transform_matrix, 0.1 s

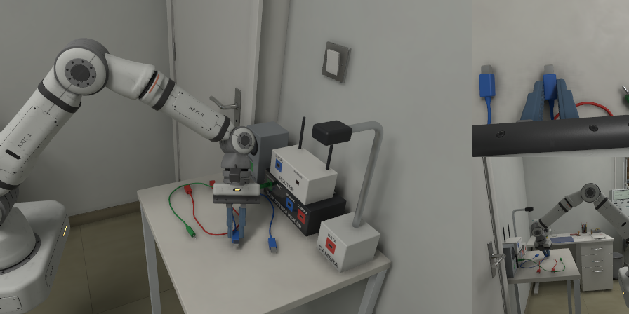R 628 -111 27, -8 -49 -87, -99 16 0, 16. Camera 476 -758 605, 19 85 -48, 98 -19 4
matrix: -0.142 -0.987 -0.078 0.628 -0.856 0.162 -0.492 -0.111 0.498 -0.003 -0.867 0.027; gripper: 0.016

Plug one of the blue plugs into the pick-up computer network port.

matrix: -0.010 -1.000 -0.002 0.630 -0.867 0.010 -0.498 -0.110 0.498 -0.003 -0.867 0.037; gripper: 0.000
